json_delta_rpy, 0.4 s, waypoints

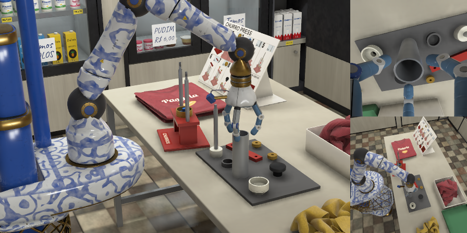R 474 -178 155, 0 -1 -100, 67 74 -1, 62, tips 0 -39 147, 34 20 146, -33 19 146. Camera -276 -1585 851, 33 87 -37, 93 -37 -4

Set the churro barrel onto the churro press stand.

{"arm": {"position": {"x": -0.7, "y": 0.8, "z": -17.1}, "rotation": {"roll": 0.0, "pitch": -0.1, "yaw": 0.0}, "thumb": {"thumb_x": 0.0, "thumb_y": -0.3, "thumb_z": 0.1}, "index": {"index_x": -0.3, "index_y": -0.2, "index_z": -0.1}, "middle": {"middle_x": 0.0, "middle_y": 0.1, "middle_z": -0.1}}}
